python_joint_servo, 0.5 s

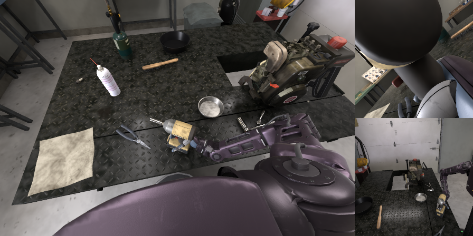R joints 42 54 -114 110 73 49 49, 312 -32 110, -2 100 -7, 99 2 10, 66, tips 13 -10 103, 18 85 106, 4 52 100, -11 52 100, -26 55 95. Torso joints 759. Base. Head -12 60. Camera 115 -17 638, 49 -10 -87, -21 -98 0
arm.servo_j([0.729, 0.937, -1.993, 1.913, 1.279, 0.861, 0.851])
arm.gripper.move(0.066)
arm.move_thumb(0.013, -0.010, 0.103)
arm.move_index(0.018, 0.085, 0.106)
arm.move_middle(0.004, 0.052, 0.100)
arm.move_ring(-0.011, 0.052, 0.100)
arm.move_little(-0.026, 0.055, 0.095)
torso.move(0.759)
base.move(0.000, 0.000, 0.000)
head.move(-0.211, 1.051)

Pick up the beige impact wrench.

arm.servo_j([0.731, 0.937, -1.993, 1.912, 1.276, 0.859, 0.856])
arm.gripper.move(0.052)
arm.move_thumb(0.012, -0.010, 0.103)
arm.move_index(0.018, 0.087, 0.104)
arm.move_middle(0.004, 0.024, 0.072)
arm.move_ring(-0.007, 0.021, 0.074)
arm.move_little(-0.013, 0.025, 0.081)
